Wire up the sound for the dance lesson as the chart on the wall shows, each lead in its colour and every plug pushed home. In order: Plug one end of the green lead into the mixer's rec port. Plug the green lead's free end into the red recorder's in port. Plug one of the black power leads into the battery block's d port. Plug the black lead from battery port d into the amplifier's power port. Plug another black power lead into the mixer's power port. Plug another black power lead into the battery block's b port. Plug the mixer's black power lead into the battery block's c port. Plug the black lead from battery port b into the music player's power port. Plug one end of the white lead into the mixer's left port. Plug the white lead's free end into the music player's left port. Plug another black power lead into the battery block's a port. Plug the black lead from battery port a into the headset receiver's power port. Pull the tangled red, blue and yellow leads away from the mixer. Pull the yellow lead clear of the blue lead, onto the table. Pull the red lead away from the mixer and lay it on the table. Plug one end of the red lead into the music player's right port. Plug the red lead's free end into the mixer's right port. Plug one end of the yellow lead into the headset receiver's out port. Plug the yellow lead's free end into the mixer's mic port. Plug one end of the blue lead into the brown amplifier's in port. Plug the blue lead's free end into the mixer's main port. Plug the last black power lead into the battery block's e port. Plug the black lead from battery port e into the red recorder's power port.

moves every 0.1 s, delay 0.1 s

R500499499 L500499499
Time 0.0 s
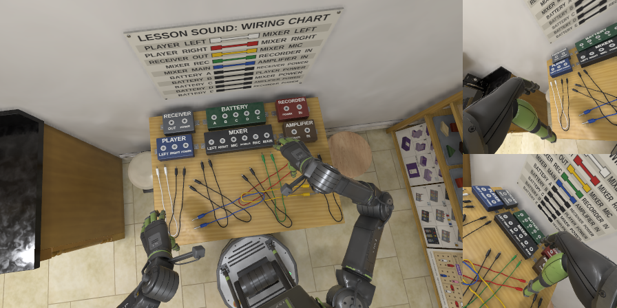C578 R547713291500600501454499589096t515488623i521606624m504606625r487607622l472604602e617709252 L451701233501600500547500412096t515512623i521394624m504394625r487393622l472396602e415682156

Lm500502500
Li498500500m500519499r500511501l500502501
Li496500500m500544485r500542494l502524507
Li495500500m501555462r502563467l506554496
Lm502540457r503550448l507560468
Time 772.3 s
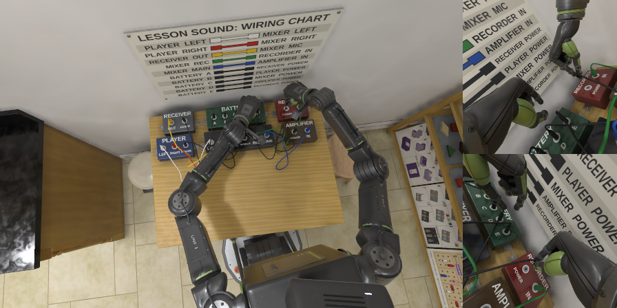C578 R562750362498600499440500580000t515538626i517552626m506545565r490542558l478541553e619714281 L523745355520588544464548420006t515468624i516438625m507457575r490460566l479461560e462705251

R509499502485511523500
R508500502488510521500
R507501501490509518500
R505503500492508515500
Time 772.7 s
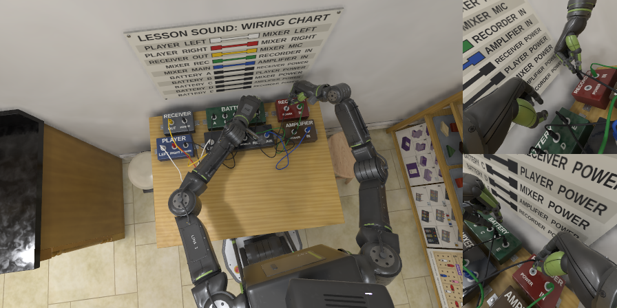C578 R564750363463591481454499589000t515538626i517552626m506545566r490542559l478541553e620716280 L523745355520588544464548420006t515468624i516438625m507457575r490460566l479461560e462705251

R504504500494506512500
R503505500496505510500
R502505499497503507500
R501506498498502505500
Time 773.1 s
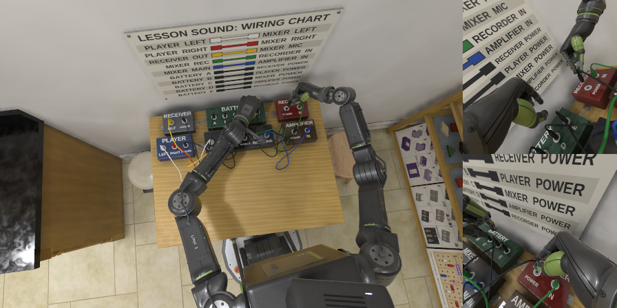C578 R566752363446581478462500593000t515538626i517552626m506545566r490542559l478541553e620719278 L523745355520588544464548420006t515468624i516438625m507457575r490460566l479461560e462705251

R500504498
hold
hold
R499499498500500500500 L505499494500496500500
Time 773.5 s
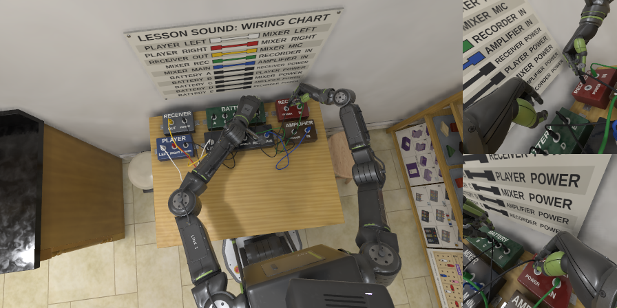C578 R566754363443579477463500593000t515538626i517552626m506545566r490542559l478541553e620721278 L523745355520588544464548420006t515468624i516438625m507457575r490460566l479461560e462705251

R499500497 L510499488500492500500
R499501496 L515500483500488500500
R499501496 L518498481501484500500
R499501496 L522498478501481500500
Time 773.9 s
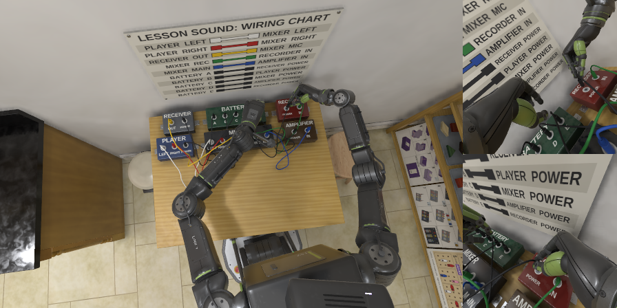C578 R566755362443579477463500593000t515538626i517552626m506545566r490542559l478541553e620721277 L528746350514588546475548416006t515468624i516438625m507457575r490460566l479461560e464713249

R499501496 L524499476501479500500
L522499477501480500500
R499500497 L519499479500482500500
R498500497 L516499483500486500500e524501504
